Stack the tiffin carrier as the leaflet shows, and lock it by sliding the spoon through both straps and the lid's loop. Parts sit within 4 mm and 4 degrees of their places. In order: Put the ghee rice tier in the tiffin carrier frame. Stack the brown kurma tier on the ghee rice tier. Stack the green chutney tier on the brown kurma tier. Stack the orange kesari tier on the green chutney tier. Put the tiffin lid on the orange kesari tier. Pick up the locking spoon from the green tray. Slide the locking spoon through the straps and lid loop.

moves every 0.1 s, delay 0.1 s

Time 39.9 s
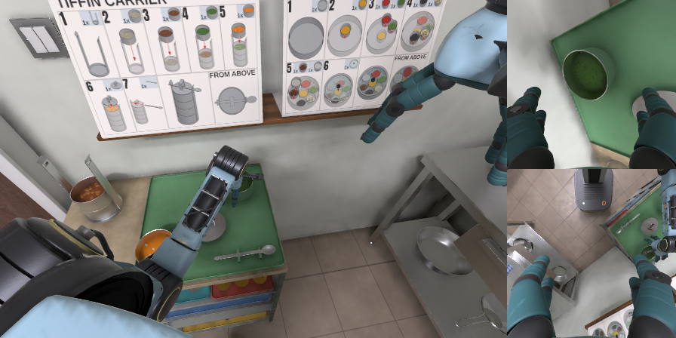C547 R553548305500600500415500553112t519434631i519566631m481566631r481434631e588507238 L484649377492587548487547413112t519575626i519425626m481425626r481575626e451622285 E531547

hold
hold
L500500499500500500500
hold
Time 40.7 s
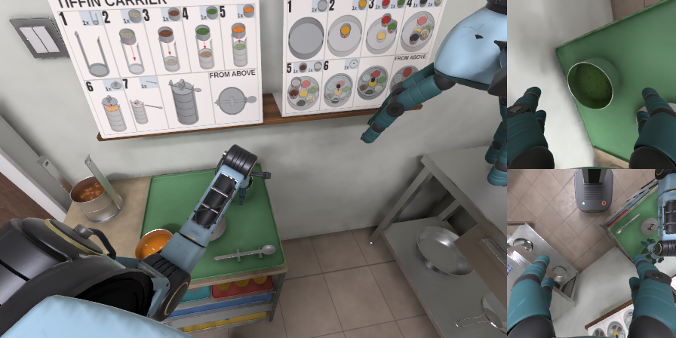C547 R553548305500600500415500553112t519434631i519566631m481566631r481434631e588507239 L488651380492587548487547413112t519575626i519425626m481425626r481575626e455621288 E531547

L496530520489500498500
L497529518488500498500
L497527515488500498500
L497524511488500498500
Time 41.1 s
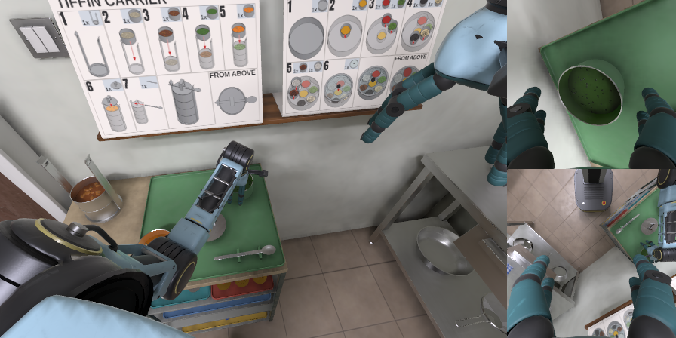C547 R553548305500600500415500553112t519434631i519566631m481566631r481434631e588507238 L487661386494593537488536407112t519575626i519425626m481425626r481575626e457618295 E531547

L498520508489501498500
L499513504492500498500
hold
L500501499499500499500
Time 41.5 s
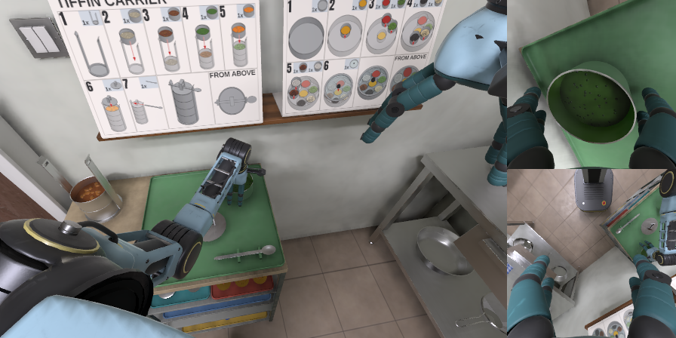C547 R553548305500600500415500553112t519434631i519566631m481566631r481434631e588507238 L486668388496597526488525404112t519575626i519425626m481425626r481575626e460614302 E531547

L500499499t500493504i500507504m500506504r500494504
Lt500487505i500513505m500512505r500488505
Lt500487505i500513505m500512505r500488505
Lt500489502i500512503m500512503r500488503
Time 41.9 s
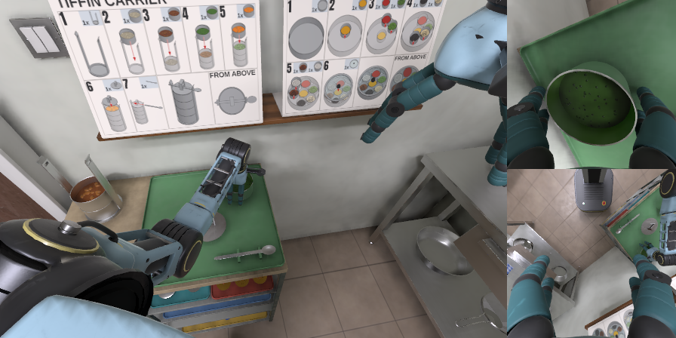C547 R553548305500600500415500553112t519434631i519566631m481566631r481434631e588507238 L486668389496597525488525404112t519567630i519432629m481431629r481569629e460614303 E531547

Li500496499m500497499
Lt500499500r500496500
Lt500493502i500514504m500513504r500490503
Lt500487503i500527506m500530506r500481504
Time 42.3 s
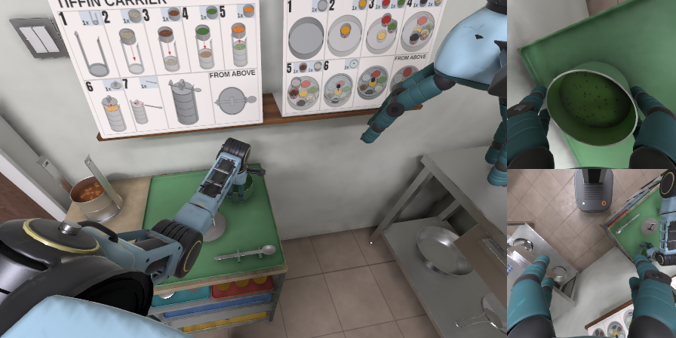C547 R553548305500600500415500553112t519434631i519566631m481566631r481434631e588507238 L486668389496597525488525404112t519561631i519431629m481431629r481561631e460614303 E531547

L499498498t500480504i500535506m500535506r500472505
L491491495i500530505m500530505r500470504
L482482490
L471472483i500527504
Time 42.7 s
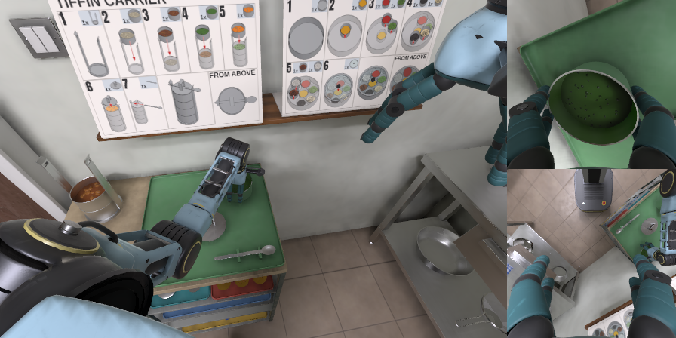C547 R553548305500600500415500553112t519434631i519566631m481566631r481434631e588507238 L485667388496597525488525404107t519560631i519437631m481436631r481561631e459614302 E531547

L465467475r500471503
L460465470
L459465469
L457468468
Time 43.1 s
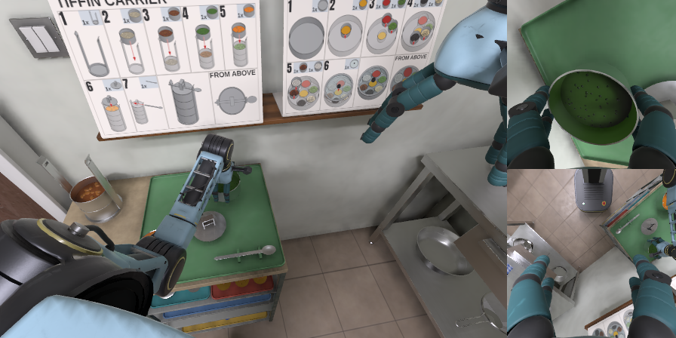C547 R553548305500600500415500553112t519434631i519566631m481566631r481434631e588507238 L474657380497597526488525404107t520560631i519437631m481436631r481561631e452618296 E531547

L455471468
L449476466499501501500
L444479464
L440482462
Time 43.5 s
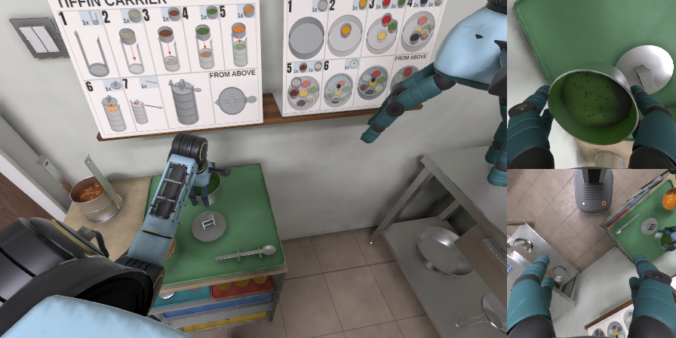C547 R553548305500600499415500553112t519434631i519566631m481566631r481434631e588507238 L459648370497597526487525404107t520560631i519437631m481436631r481561631e443621287 E531547

L437484462500501501500
L436486462500502501500
L435487463
L434488465499502501500
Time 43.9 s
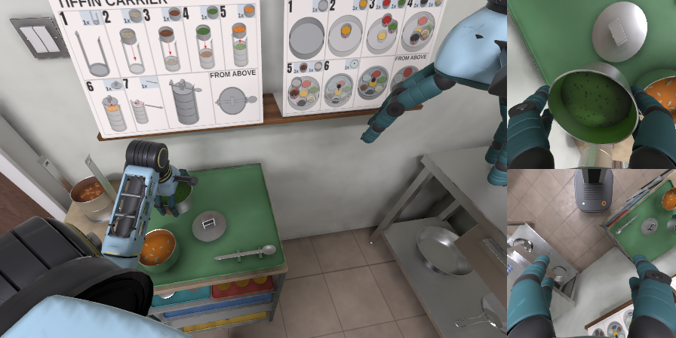C547 R553548305500600500415500553112t519434631i519566631m481566631r481434631e588507239 L438644359498597526486525404107t520560631i519437631m481436631r481561631e433621276 E531547

L433489468
L431490472500502501500t499481503i501526504m501527504r501470503
L430491475
L428492479500502501500
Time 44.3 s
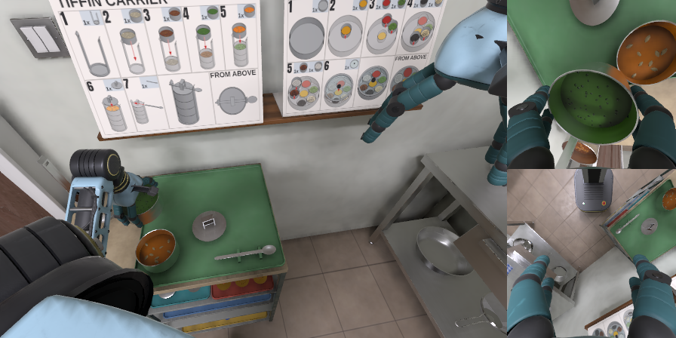C547 R553548305500600500415500553112t519434631i519566631m481566631r481434631e588507239 L416641349498597526483525405107t520560631i519437631m481436631r481561631e425619266 E531547

L428493482
L427494486500502501500
L427494489t498480503i501526504m501527504r501470503
L429494490500502501500
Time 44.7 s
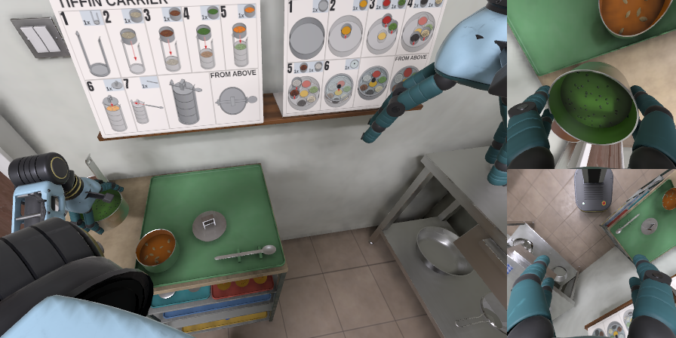C547 R553548305500600500415500553112t519434631i519566631m481566631r481434631e588507239 L393640344499597526481525405107t520560631i519437631m481436631r481561631e418615262 E531547

L433495491
L445495493
L459496494
L476497496
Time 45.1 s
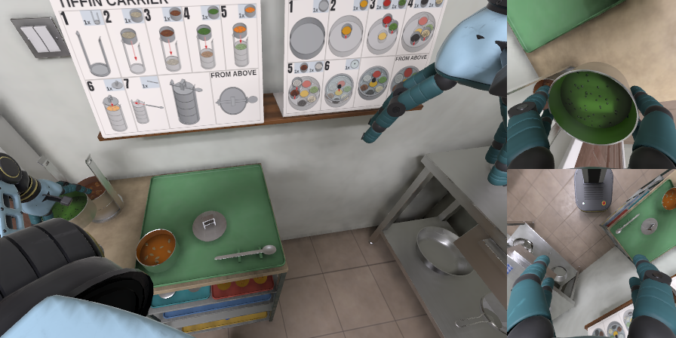C547 R553548305500600500415500553112t519434631i519566631m481566631r481434631e589507239 L372639342500597525480525405107t519560631i519437631m481436631r481561632e410609264 E531547

hold
hold
hold
hold
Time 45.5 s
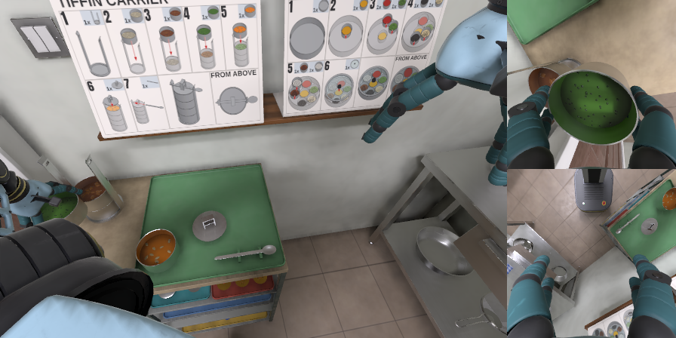C547 R553548305500600500415500553112t519434631i519566631m481566631r481434631e589507239 L368639341499597526480525405107t519560631i519437631m481436631r481561632e408608265 E531547

Li501525504m501527505r501470504
hold
Li501525504m501527505r501470504
Li501526504m501527505r501470503
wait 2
L503497510500501500500
L505497521i501526504m501527505r501470503
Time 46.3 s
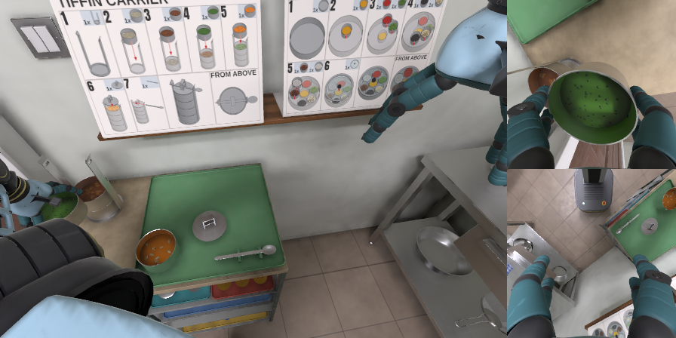C547 R553548305500600500415500553112t519434631i519566631m481566631r481434631e589507239 L368639341498597525480525405107t519560631i519437631m481436630r481560632e408608265 E531547

L506496532i501526504m501527505r501470503
L506497536i501526504m501527505r501470503
L504497537500500500500i501526504m501527505r501470503
L501497537i501526504m501527505r501470503
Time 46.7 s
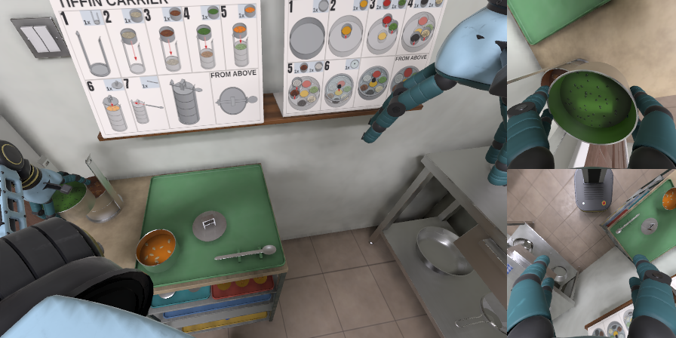C547 R553548305500600500415500553112t519434631i519566631m481566631r481434631e589507239 L369638352499597525479524405107t519560631i519437631m481436630r481560632e406606272 E531547

L499497535i501525504m501527505r501470503
L499496534i501525504m501527505r501470503
L499496530i501525504m501527505r501470503
L499497525i501525504m501527505r501470503
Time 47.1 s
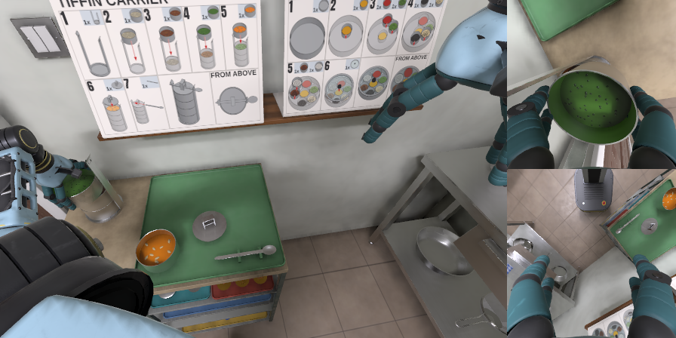C547 R553548305500600500415500553112t519434631i519566631m481566631r481434631e589507238 L369639364499597524479524405107t519560631i519437631m481436630r481560632e404602282 E531547

L499500516i501525504m501527505r501470503
L500504508i501525504m501527505r501470503
L501507502i501525504m501527505r501470503
L501510500i501525504m501527505r501470503
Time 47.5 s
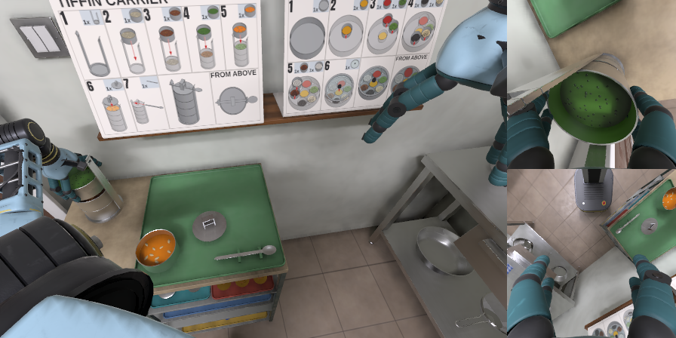C547 R553548305500600500415500553112t519434631i519566631m481566631r481434631e589507238 L369639370499597525479524405107t519560631i519437631m481436630r481560632e404599288 E531547

Li501525504m501527505r501470503
L500503499i501525504m501527505r501470503
Li501525504m501527505r501470503
Li501525504m501527505r501470503
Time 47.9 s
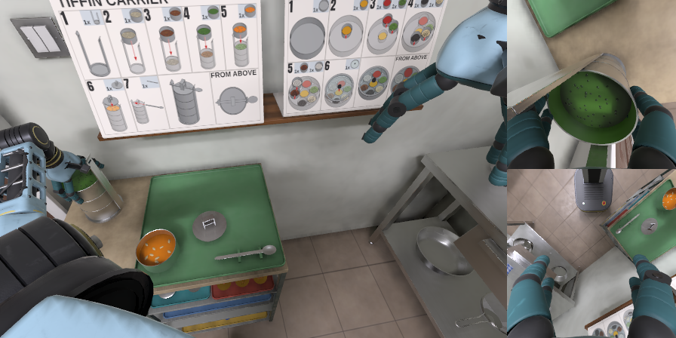C547 R553548305500600500415500553112t519434631i519566631m481566631r481434631e589507238 L369642370499597525479524405107t519560631i519437631m481436630r481560632e404600289 E531547

Li501525504m501527505r502470503
Li501525504m501527505r502470503
L501499498t499490502i501513503m501513503r501485503
Lt500501500i500501500m500501500r500501500
Lt500502500i500498500m500498500r500502500
Lt500504500i500496500m500496500r500504500
Lt500509498i500493498m500493498r500508498
Li500494498r500508497
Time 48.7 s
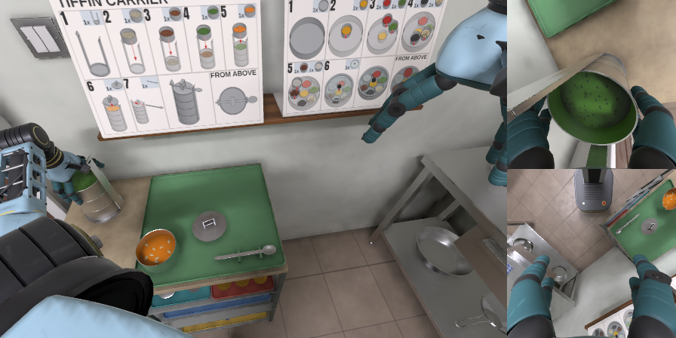C547 R553548305500600500415500553112t519434631i519566631m481566631r481434631e589507238 L369642370499597525479524405112t519562631i519433630m481433630r481563631e404600289 E531547

Li500498499m500498499r500505498
Lm500501500
L500497496503500500500
L500491492509500501500t499500500
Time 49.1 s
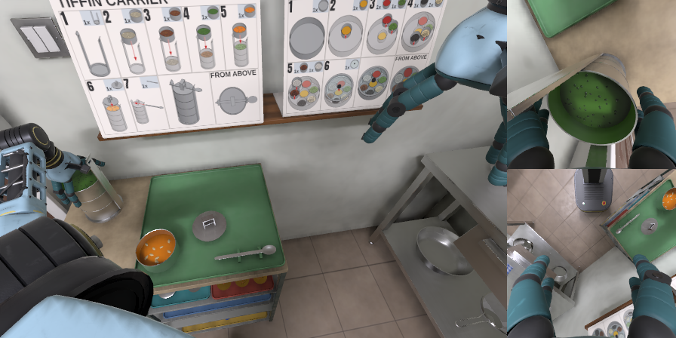C547 R553548305500600500415500553112t519434631i519566631m481566631r481434631e588507239 L369642370499597525479524405112t519570629i519429629m481429628r481570629e404600289 E531547

L500487480513500501500
L501487463514500501500
L501489448
L503493438502500500500
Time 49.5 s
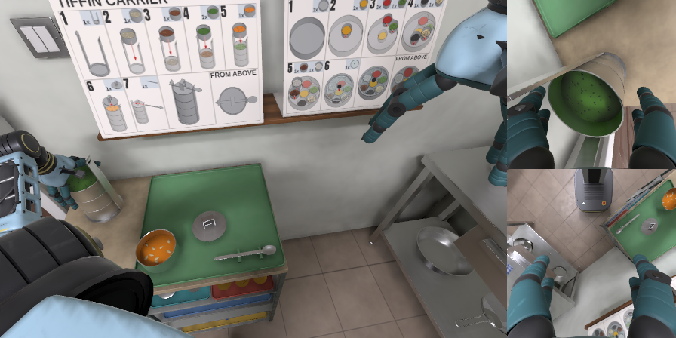C547 R553548305500600499415500553112t519434631i519566631m481566631r481434631e589507238 L369639365498593536479535409112t518570629i519430629m481430629r481570629e406605280 E531547

L511496438496501500500t500505496i500495497m500495497r500505496
L525499443493502499500
L540501453492503499500t500504497r500504497e520512465
L553501464493504499500
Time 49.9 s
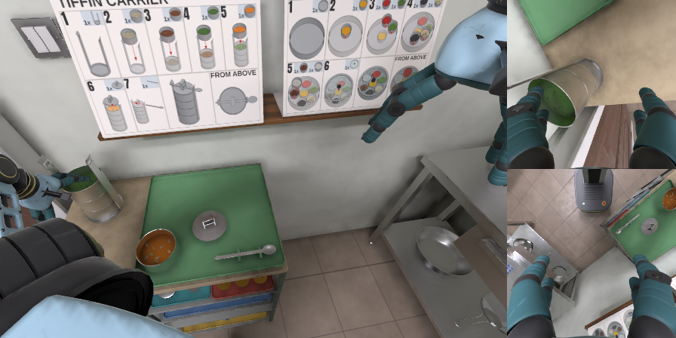C547 R553548305500600500415500553112t519434631i519566631m481566631r481434631e588507239 L372637346498593536478535409112t518573627i519427627m481427627r481573627e411610264 E531547

L560502472494505499500
L564504477495505499500
L565508479495506499500
L565512481495505499500
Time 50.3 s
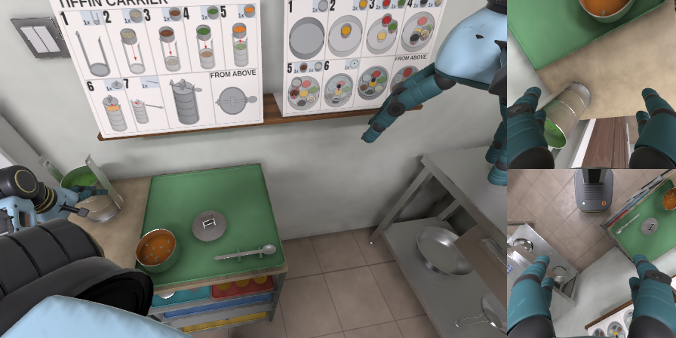C547 R553548305500600499415500553112t519434631i519566631m481566631r481434631e588507239 L389638336499595530474529408112t518575626i519425626m481425626r481574626e418614254 E531547

L565517484495505499500
L564521486495505499500
L562523488495505499500
L559523488496505499500
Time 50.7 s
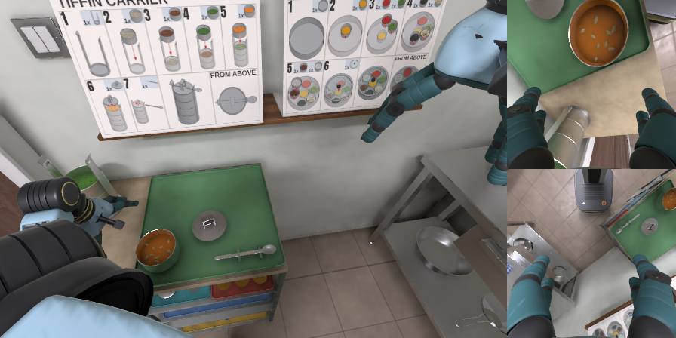C547 R553548306500600500415500553112t519434631i519566631m481566631r481434631e588507239 L410643331500597525469524408112t518575626i519425626m481425626r481574626e427616246 E531547

L551521490497505499500
L540516492498504499500
L526511494
L514505497499501499500
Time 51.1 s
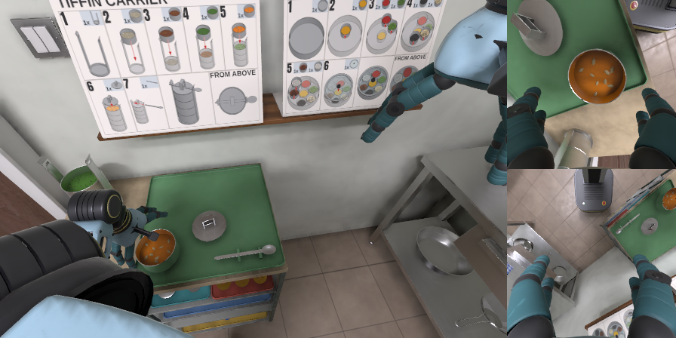C547 R553548305500600500415500553112t519434631i519566631m481566631r481434631e588507239 L427650327501598521464520409112t518575626i519425626m481425626r481574626e433616242 E531547

hold
L502500499
hold
hold
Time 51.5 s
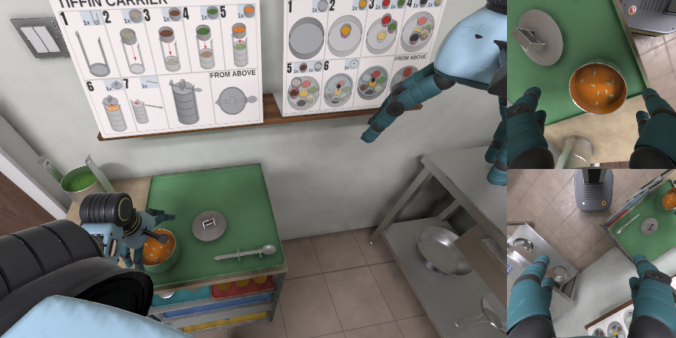C547 R553548305500600500415500553112t519434631i519566631m481566631r481434631e588507239 L431652327502598520463519409112t518575626i519425626m481425626r481574626e434616241 E531547

L498509499502500499500e506499496
L496518499503500499500
L496525499504500499500
L496527499504500500500
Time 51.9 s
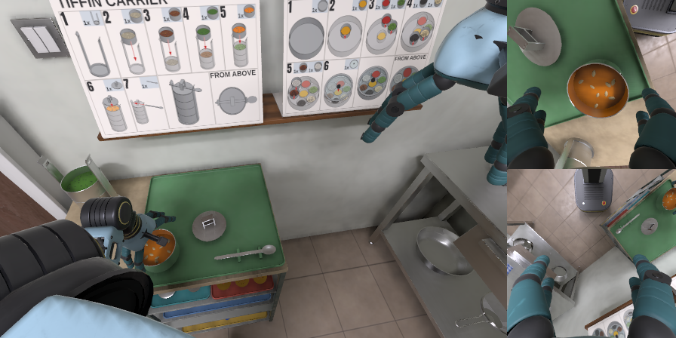C547 R553548305500600500415500553112t519434631i519566631m481566631r481434631e588507239 L430656327503598522463521409112t518575626i519425626m481425626r481574626e435616240 E531547

L498526499504500500500
L498524498
L499521498
L500518498
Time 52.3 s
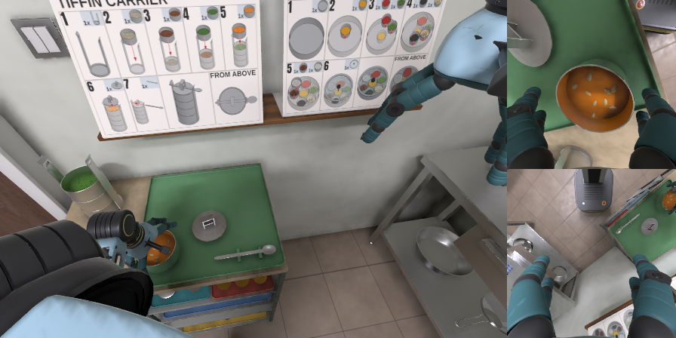C547 R553548305500600500415500553112t519434631i519566631m481566631r481434631e588507239 L430664327503597525463525410112t518575626i519425626m481425626r481574626e437615237 E531547

L500512499
hold
hold
Lt500495503i500506504m500506504r500495503
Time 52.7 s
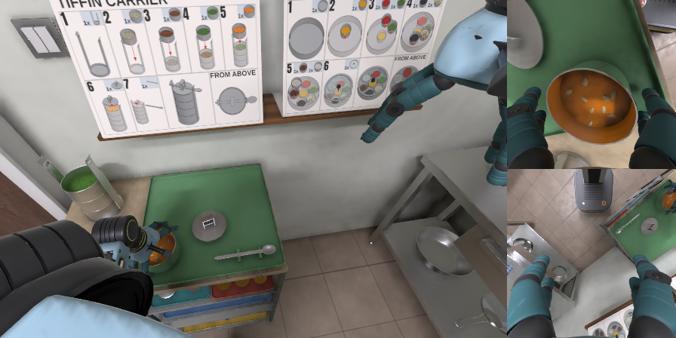C547 R553548305500600500415500553112t519434631i519566631m481566631r481434631e588507239 L429668327503597526463525410112t518575626i519425626m481425626r481574626e438615237 E531547

Lt500489505i500512505m500512505r500489505
Lt500489505i500513505m500512505
Lt500490503i500512503m500512503r500490503
Lt500492501i500503501m500503501r500492501
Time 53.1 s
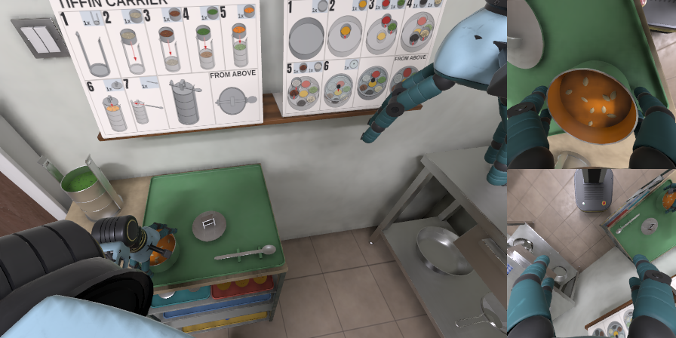C547 R553548305500600500415500553112t519434631i519566631m481566631r481434631e588507239 L430668327503597526463525410112t518565630i519434630m481434630r481566630e438615237 E531547

Lt500497501i500501501r500493501
Lt500495502i500508503m500508503r500494503
Lt500489503i500522505m500521505r500485504
Lt500482504i500533505m500532505r500474505
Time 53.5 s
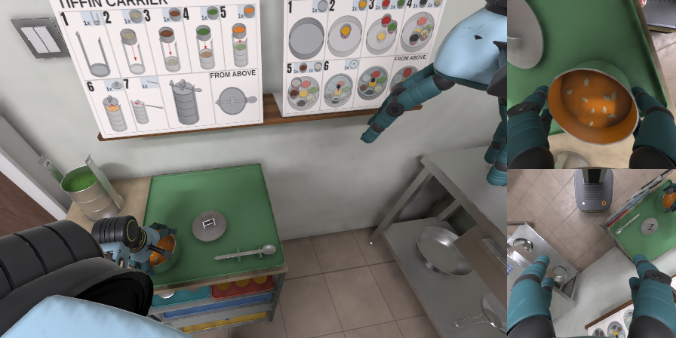C547 R553548305500600500415500553112t519434631i519566631m481566631r481434631e588507239 L430668327503597526463525410111t518562631i519435631m481436631r481562631e438615237 E531547

Lt500481504i500533504m500533504r500471504
L499499499m500531504
L494490501i500530504
L486479505
L474468508500499500500t500480503
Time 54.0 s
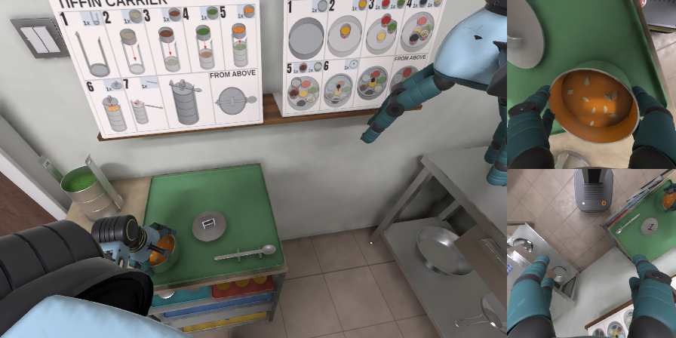C547 R553548305500600500415500553112t519434631i519566631m481566631r481434631e588507239 L429668327503597525463525410107t519562631i519438631m481438631r481561631e437615237 E531547

L464462509500498500500
L453462508500497500500
L445463507500496500500
L441465506500495500500
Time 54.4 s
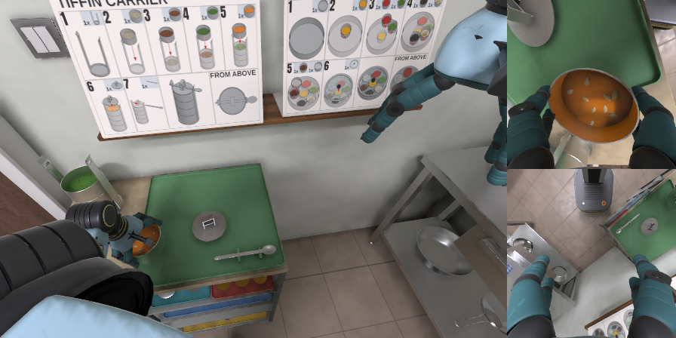C547 R553548305500600500415500553112t519434631i519566631m481566631r481434631e588507239 L419657330503597525465525410107t519562631i519438631m481438631r481561631e431615241 E531547

L439465506501494500500
L440464508501494501500
L440463510500494501500e470492529
L442462513500495501500e468489532
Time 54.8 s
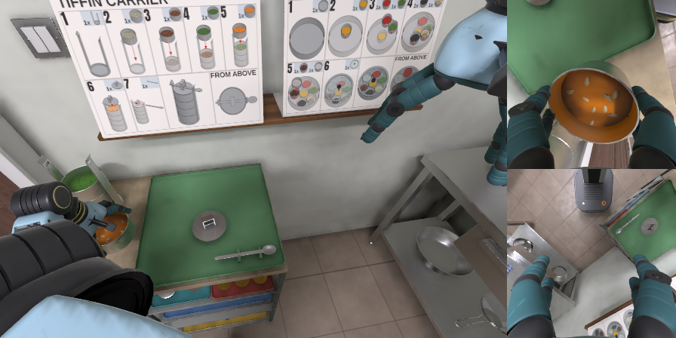C547 R553548305500600500415500553112t519434631i519566631m481566631r481434631e588507239 L399646332502597526471525408107t519562631i519438631m481438631r481561631e421613248 E531547

L443461514500495501500
L445462515501495501500
L449464514501495501500e463473524
L459470512501496501500e468473517
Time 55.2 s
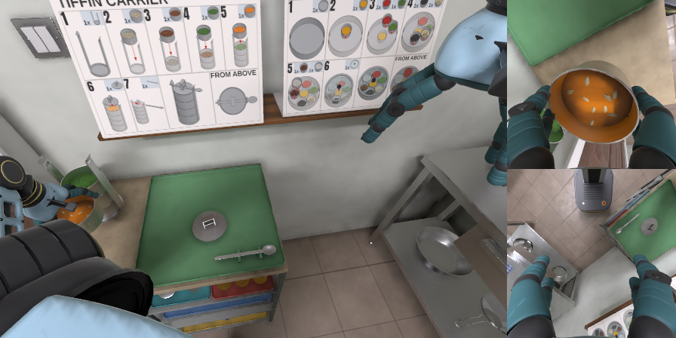C547 R553548305500600500415500553112t519434631i519566631m481566631r481434631e589507239 L380634337501597525476525406107t519561631i519438631m481438631r481561631e410609259 E531547

L470477508500497501500
L482486504
hold
hold
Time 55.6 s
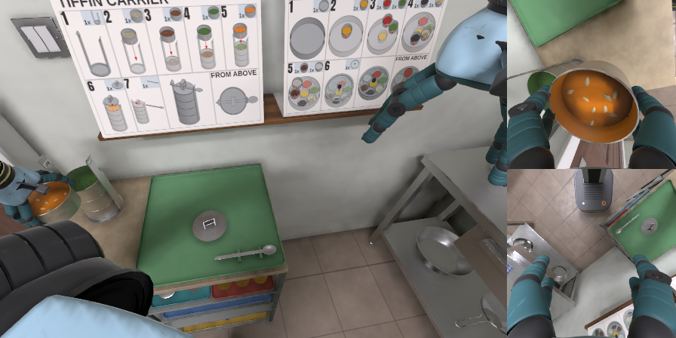C547 R553548305500600500415500553112t519434631i519566631m481566631r481434631e589507239 L369626341500597526479525405107t519561631i519438631m481438631r481561631e402602264 E531547

hold
hold
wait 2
L503497510
L505496522500499501500t499480504i501530504m501529504r501471504
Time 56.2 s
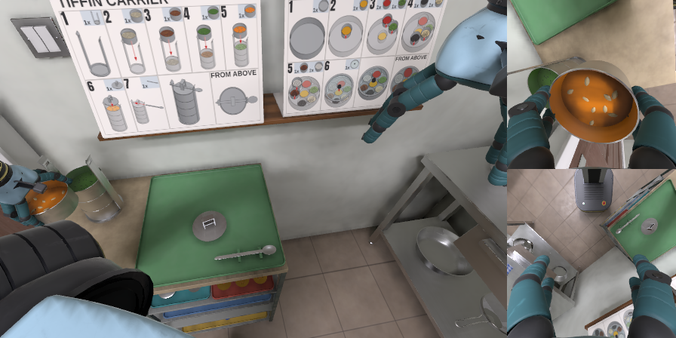C547 R553548305500600500415500553112t519434631i519566631m481566631r481434631e589507239 L368626341499597526479525405107t519561631i519438631m481438631r481561631e401601264 E531547

L505495533i501530504m501529504r501471504
L504496537i501530504m501529504r501471504
L503496538501500501500i501530503m501529503r501471503
L501497537i501530503m501529503r501471503
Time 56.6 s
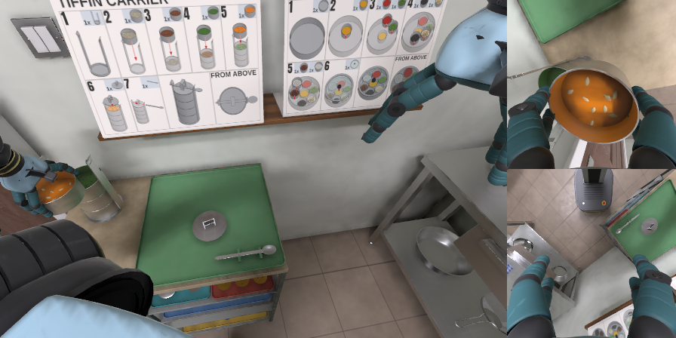C547 R553548305500600500415500553112t519434631i519566631m481566631r481434631e589507239 L369625350498597525480524405107t519562631i519438631m481438631r481561631e400599271 E531547

L500497535i501530503m501529503r501471503
L499497533i501529504m501529504r501471504
L498497529i501529504m501529504r501471504
L498497525i501529504m501529504r501471504
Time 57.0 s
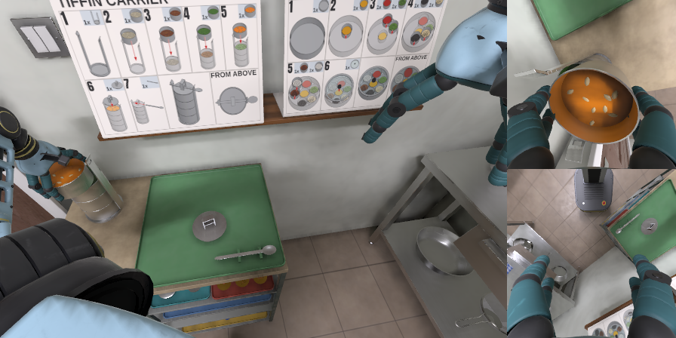C547 R553548305500600500415500553112t519434631i519566631m481566631r481434631e589507238 L369625363498597525480524405107t519562631i519439631m481439631r481561631e398595281 E531547

L499500516i501529504m501529504r501471504
L500504509i501529504m502529504r502471504
L501508503i502529504m502529504r502471504
L501510500i502529504m502529504r502471504
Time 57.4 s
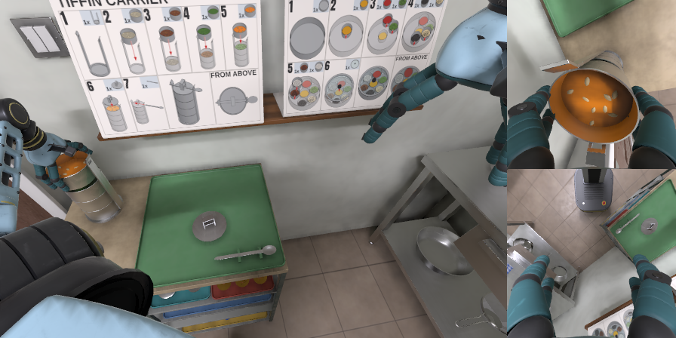C547 R553548305500600500415500553112t519434631i519566631m481566631r481434631e589507238 L368626370498597525480524405107t519562631i519438631m481439631r481561631e398592286 E531547

Li502529504m502529504r502471504
L500503498i502529504m502529504r502471504
Lt498480504i502529504m502529504r502471504
L500499498i502529504m502529504r502471504
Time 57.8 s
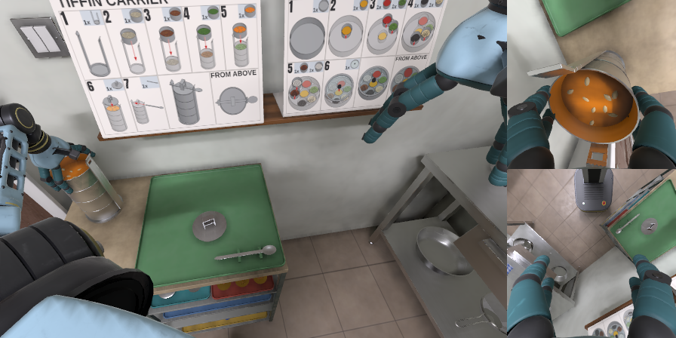C547 R553548305500600500415500553112t519434631i519566631m481566631r481434631e589507238 L368629370498597526480525405107t519562631i519438631m481439631r481561631e398593287 E531547

Li502529504m502529504r502471504
Li502529504m502529504r502471504
L500500498t499490502i501514503m501514503r501486503
Lt501500500i500501500m500501500r500501500
Lt500502500i500498500m500498500r500502500
Lt500504500i500496500m500496500r500504500
Lt499507498i500493498m500493498r500507498
Li500494498m500494498r500507498
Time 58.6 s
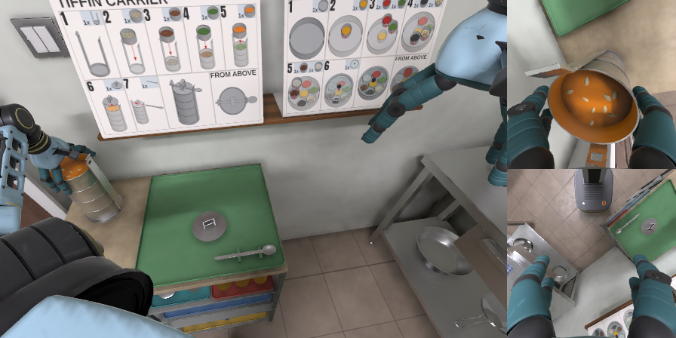C547 R553548305500600500415500553112t519434631i519566631m481566631r481434631e588507238 L368629370497597526480525405112t519565631i519434630m481434630r481565631e398593287 E531547

Lt500504498r500504498
Li500499499m500498499
L501494494502500500500
L501486485506500500500
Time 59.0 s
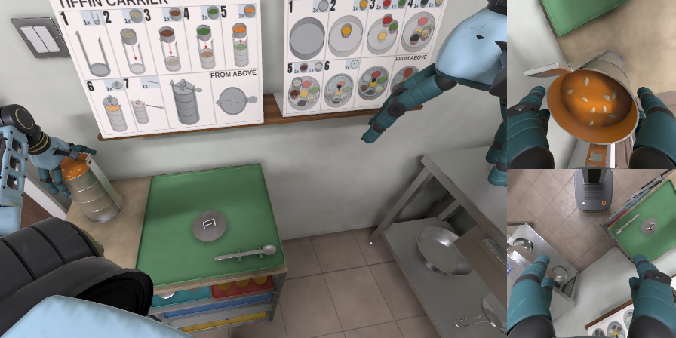C547 R553548305500600500415500553112t519434631i519566631m481566631r481434631e589507239 L368629370497597526480525405112t518570629i519430629m481430629r481570629e398593287 E531547

L501482470508500500500
L500483453507500500500m500501500
L504489441505501501500t500503498i500497498m500498498r500503498
L512497435
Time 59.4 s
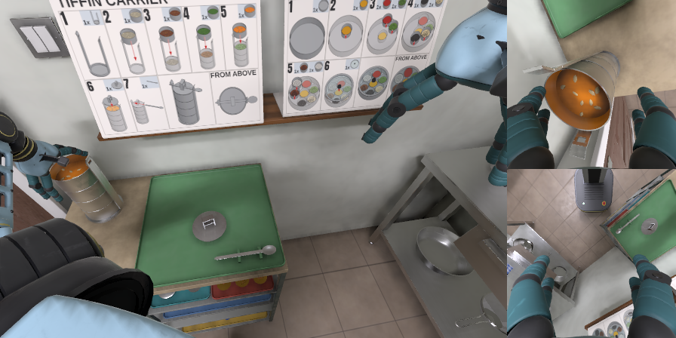C547 R553548305500600499415500553112t519434631i519566631m481566631r481434631e589507238 L368625363497594533480532407112t519570629i519430628m481430629r481570629e399597278 E531547

L527504445499504501500i500497499
L544511464496506500500
L558515483493509500500m500499500
L566518497492511500500
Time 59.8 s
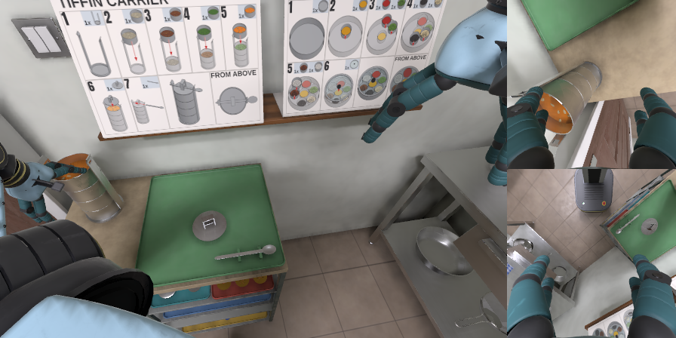C547 R553548305500600500415500553112t519434631i519566631m481566631r481434631e588507239 L377626345497594534475532409112t519573627i519427627m481428627r481573627e405605263 E531547

L569519503492511500500
L570520505492511500500
L570519505492511500500
L570520504492512500500
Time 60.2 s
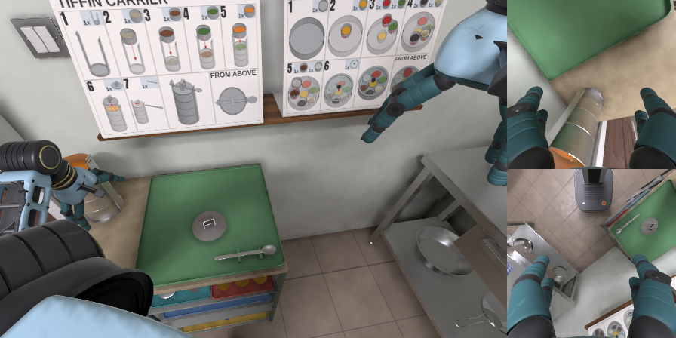C547 R553548305500600500415500553112t519434631i519566631m481566631r481434631e588507239 L399632345499597525464523410112t519573627i519427627m481427627r481573627e408607261 E531547

L570520504492512500500
L570522505493512500500
L569522505493511500500
L569523505493511501500
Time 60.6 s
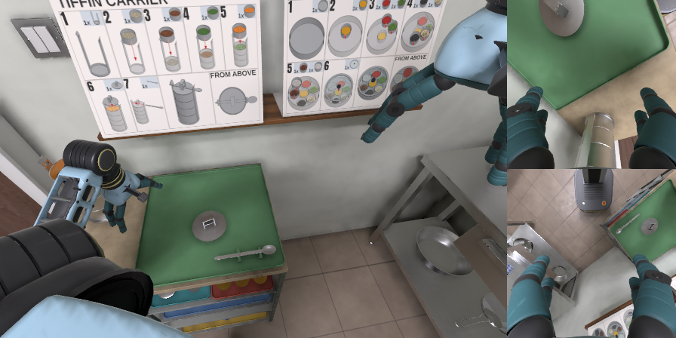C547 R553548305500600500415500553112t519434631i519566631m481566631r481434631e588507239 L422639347500599516453515413112t519573627i519427627m481427627r481573627e409609265 E531547

L568523505493511501500
L568524505493511500500
L567524505493511500500
L565523505493510500500
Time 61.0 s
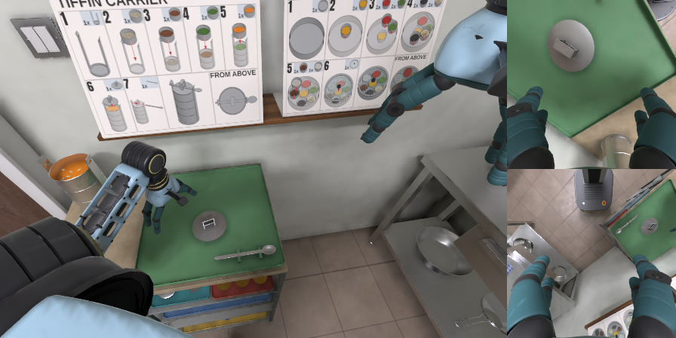C547 R553548305500600500415500553112t519434631i519566631m481566631r481434631e588507239 L444647349500600508442507419112t519573627i519427627m481427627r481573627e413611275 E531547

L556520504494509500500
L544515503495507500500
L530510501497505500500
hold
